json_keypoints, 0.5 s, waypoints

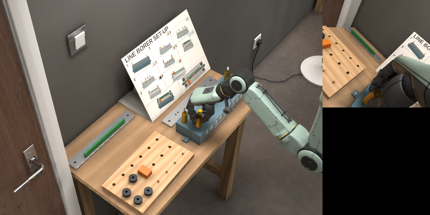R 506 -36 130, 3 1 -100, 100 9 3, 11, tips 19 41 148, 31 70 150, 8 71 150, -13 52 68. Base. Camera 71 1035 1426, 33 -59 -73, -87 -49 0
{"arm": {"points": [502.0, -37.8, 249.6, 490.3, -37.6, 129.2, 521.0, -34.8, 130.2], "thumb": [19.4, 40.8, 148.4], "index": [31.3, 70.3, 150.4], "middle": [7.8, 71.1, 149.7], "ring": [-13.5, 52.2, 67.5]}, "base": [0.0, 0.0, 0.000]}

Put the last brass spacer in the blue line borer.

{"arm": {"points": [501.5, -37.7, 222.8, 495.7, -37.1, 102.5, 515.6, -35.3, 103.2], "thumb": [20.4, 52.5, 144.9], "index": [30.2, 63.8, 148.2], "middle": [7.7, 66.2, 147.7], "ring": [-13.5, 52.3, 67.6]}}
